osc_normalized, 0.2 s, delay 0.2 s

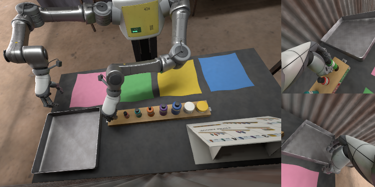R 592 -491 172, 0 0 -100, 97 -26 0, 59, tips 12 13 134, 25 88 135, 7 89 135, -11 44 71. L 685 -217 97, -4 -5 -100, -91 42 1, 15, tips 16 -33 134, 26 -68 135, 6 -61 134, -11 -46 60. Base. Camera 964 -7 759, -50 -7 -86, 7 99 -12

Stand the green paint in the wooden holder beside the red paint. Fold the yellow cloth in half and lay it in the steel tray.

[0.000, 0.000, 0.000, 0.000, 0.000, 0.000, -0.14, 0.000, 0.000, 0.000, 0.000, 0.000, 0.000, 0.000, 0.000, 0.000, 0.000, 0.000, 0.000, 0.002, 0.002, -0.019, 0.000, 0.000, 0.000, 0.98, 0.000, 0.000, 0.000, 0.000, 0.000, 0.000, 0.000, 0.000, 0.000, 0.000, 0.000, 0.000, 0.000, 0.000, 0.000]
